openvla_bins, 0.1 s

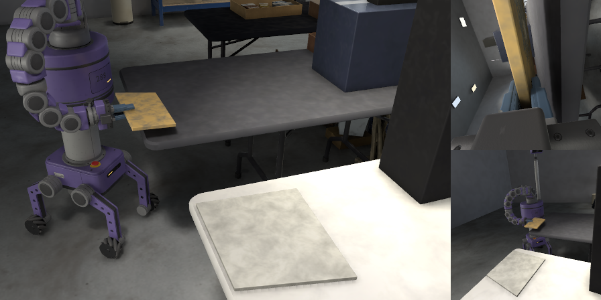R -342 -144 1614, 92 -19 33, -1 86 52, 18. Base. Camera 780, 2 -85 -52

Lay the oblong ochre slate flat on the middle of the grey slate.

128 128 128 128 128 128 0 132 124 128
